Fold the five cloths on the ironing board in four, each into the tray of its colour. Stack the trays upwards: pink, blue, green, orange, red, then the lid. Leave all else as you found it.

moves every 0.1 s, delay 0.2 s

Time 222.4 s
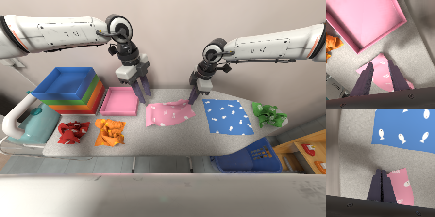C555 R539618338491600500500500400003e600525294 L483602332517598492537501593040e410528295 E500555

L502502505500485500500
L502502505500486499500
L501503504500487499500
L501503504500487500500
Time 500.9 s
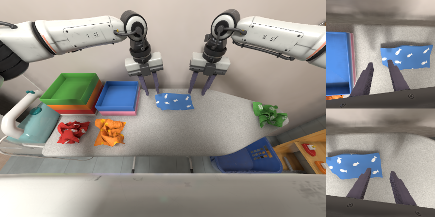C555 R542602340495600499599505489055e604535293 L490602339512599500599488511039e418533300 E500555

R500500499501493500500 L500500499501507499500
hold
hold
hold
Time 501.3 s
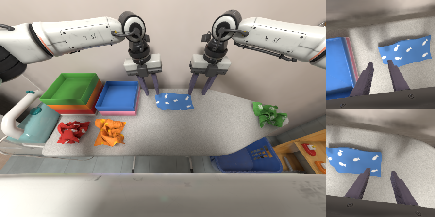C555 R542602339495600500600505500055e605535292 L490602339514599500599486500039e417534299 E500555

R494508501
R489515502500500499500
R487520502e487503508
R489521502500500499500e488504507
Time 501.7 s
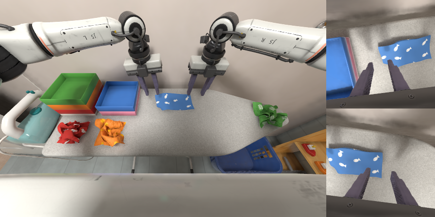C555 R540605340495600500600505500055e603536294 L490602339514599500599486500039e417534299 E500555

R493523502500500499500e490509506
R496524501499500499500
R498522500
R499519500
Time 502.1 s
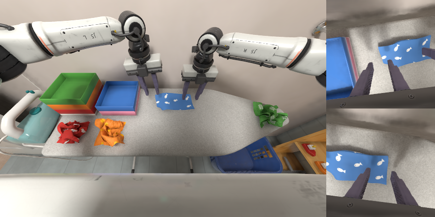C555 R537615340497600499600503500055e598539296 L490602339514599500599486500039e417534299 E500555

R500511500501500500500
hold
hold
R500500500
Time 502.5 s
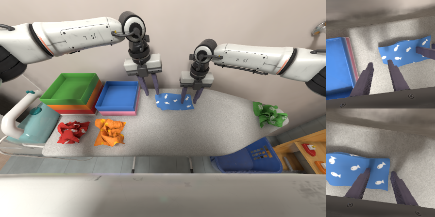C555 R536620340497600500600503500055e598542296 L490602339514599500599486500039e417534299 E500555

hold
R500501500
hold
R500502500
R500502500
R500502500
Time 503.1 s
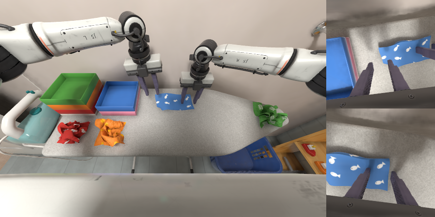C555 R536621340497600500600503500055e598542296 L490602339514599500599486500039e417534299 E500555

R500502500
R500503500
hold
hold
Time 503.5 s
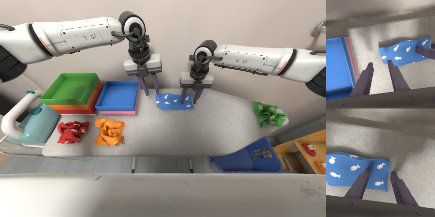C555 R536621340497600500600503500055e598542296 L490602339514599500599486500039e417534299 E500555

hold
hold
hold
hold
